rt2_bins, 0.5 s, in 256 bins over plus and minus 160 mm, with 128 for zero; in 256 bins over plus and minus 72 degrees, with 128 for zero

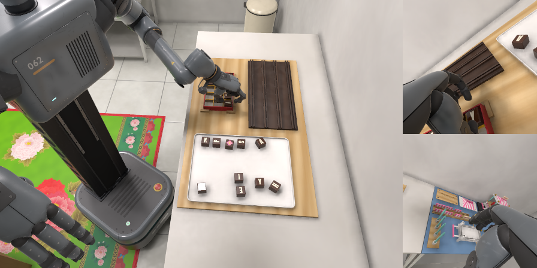R 461 -258 456, 1 -1 -100, 100 0 1, 96, tips 17 -13 122, 29 106 123, 6 107 125, -18 107 121. L 392 400 51, 0 2 -100, -78 -63 -1, 21, tips 17 -20 108, 26 -72 110, 6 -44 71, -13 -40 63. Camera 731 -229 890, -34 44 -83, 82 57 -3

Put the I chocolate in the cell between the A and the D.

0 128 128 128 128 128 128 0 128 128 128 128 128 128 128 128 128 128 128 128 173 69 134 128 128 132 199 128 128 128 128 128 127 128 128 129 128 128 129
